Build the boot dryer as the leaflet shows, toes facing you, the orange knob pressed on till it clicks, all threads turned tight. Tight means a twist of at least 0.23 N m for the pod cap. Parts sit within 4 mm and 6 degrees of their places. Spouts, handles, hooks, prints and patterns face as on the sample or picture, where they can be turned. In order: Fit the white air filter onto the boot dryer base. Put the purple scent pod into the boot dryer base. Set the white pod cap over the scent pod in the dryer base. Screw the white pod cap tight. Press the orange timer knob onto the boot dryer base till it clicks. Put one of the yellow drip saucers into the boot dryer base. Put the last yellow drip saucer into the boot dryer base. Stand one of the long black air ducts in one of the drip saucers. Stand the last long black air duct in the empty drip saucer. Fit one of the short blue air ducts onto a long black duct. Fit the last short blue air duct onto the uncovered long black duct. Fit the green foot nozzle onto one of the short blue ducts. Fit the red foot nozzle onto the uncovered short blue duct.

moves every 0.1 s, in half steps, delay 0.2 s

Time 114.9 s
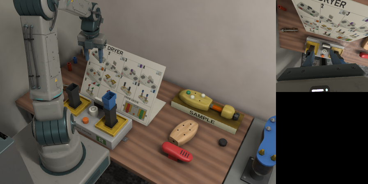C543 R446694508500600499599500484052e429590435

B512501580
B511501575
B510501569
B509501561
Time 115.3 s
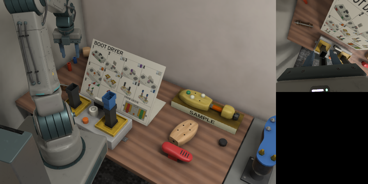C543 R419694514500600499600500507052e420590439

B508501551
B507500540
R503500500 B505500529
B503500519
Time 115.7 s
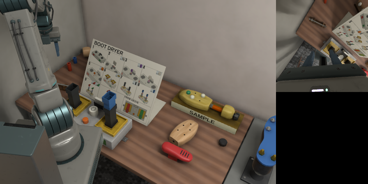C543 R399694514500600499597500524052e413590440

R503500500500502500500
hold
hold
hold
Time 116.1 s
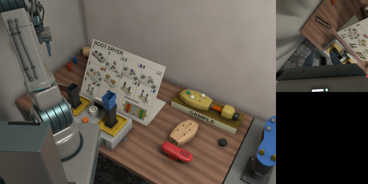C543 R394694513500600499596500528052e412590440

hold
hold
hold
R502508521503506500500
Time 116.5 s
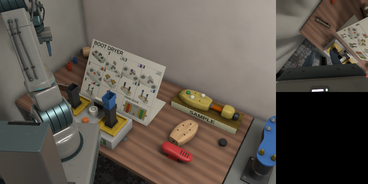C543 R394694513500600499596500528052e412590440

R505520544504514501500
R510530568504518501500
R513536582504516501500
R519540587506516500500
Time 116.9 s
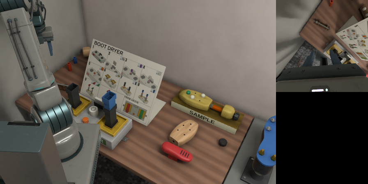C543 R395696520500600501598500521052e409593447

R522542590507516501500
R526542591507516501500
R529542591507516501500
R532542588506516500500
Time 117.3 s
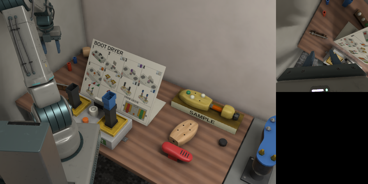C543 R399705539499600504600500509052e405603463

R535542585506516500511
R538542585507518501500
R542542587508518500500
R545542584507516498500
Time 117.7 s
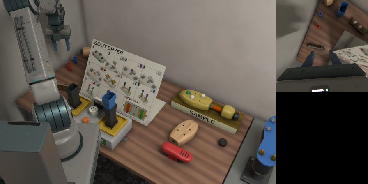C543 R405713556500600507600500499058e405612474

R547542581507516498500
R552542579506516500500e517574555
R556542578506516500500
R557542576507516498500
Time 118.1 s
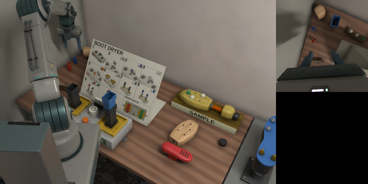C543 R416724576502599512599500484063e409631491

R560540573507516498500
R558538566507516498500
R555536558507516498500
R544526544507516498500
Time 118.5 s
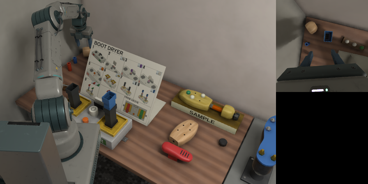C543 R429733592505599516596500472063e417649501

R531518532506516497500
R516508518504510498500
hold
hold
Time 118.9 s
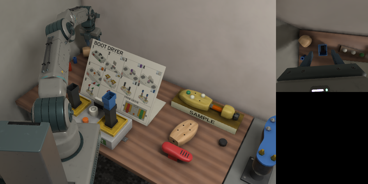C543 R437738601508598519593500462063e422660505

hold
hold
hold
R500512497
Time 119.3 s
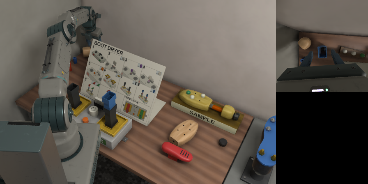C543 R437738601508598519592500461063e422661505

R500524497500502500500
R500536497
R500540497
R500540497
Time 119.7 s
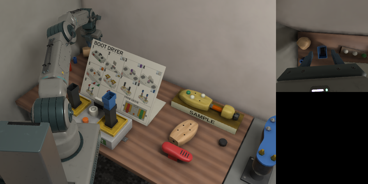C543 R437742601508598519592500460063e422663505

R500534500
R501532501
R501530499
R500520500
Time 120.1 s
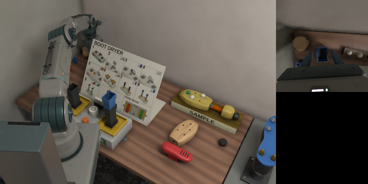C543 R437751601508598519592500460063e422668506

R500514500500500500470
hold
R500504500
hold
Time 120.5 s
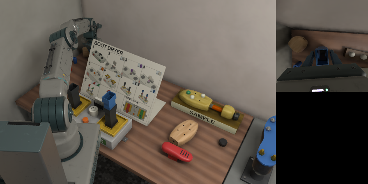C543 R437754601508598519592500460037e423670506

hold
R500500500500500500494
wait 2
R499478499
R494456492500502500500
R474446470
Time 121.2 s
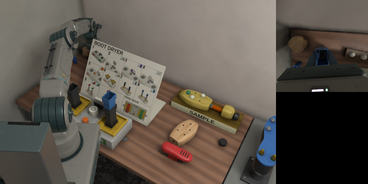C543 R437754601508598519592500460037e423670506

R456452445500504500500
R444456428
R448458421499504499500
R451460418e443414449
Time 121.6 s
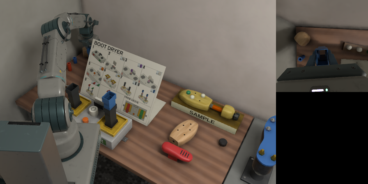C543 R430743593508598520591501458037e412648500

R454460415497504500500e450420445
R458458413e460422440
R467458413499504499500
R472458410
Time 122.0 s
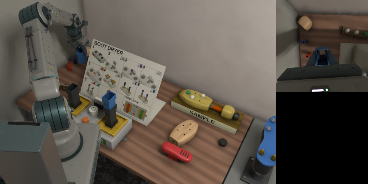C543 R420734575509598519590500456037e402629487

R476456409499504501500
R482456409499504501500
R488456408
R495456407499502499500
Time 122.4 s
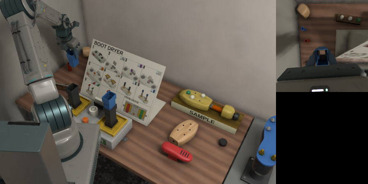C543 R414726558509598519589500454037e398617476

R500456407499504499500
R507456405499504499500
R513456408499504499500
R519458408500504500500
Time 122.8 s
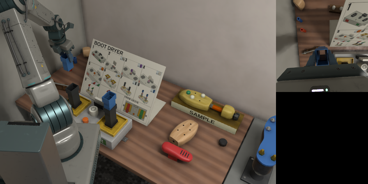C543 R413715535510598519588500452037e400600455

R523458409499504501500
R530458410499504499500
R536460413499504499500
R537470417
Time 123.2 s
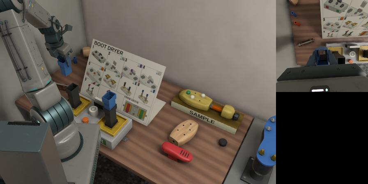C543 R417706514510598518586501450037e410589436

R536482427499504499500
R527502448499504499500
R515518473
R507516490500502500500
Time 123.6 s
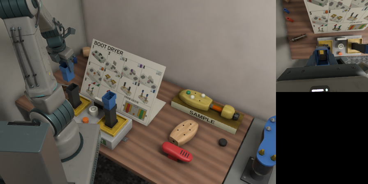C543 R425701497511598518585500447037e427585422

R501506499500502500500
hold
hold
R500500500
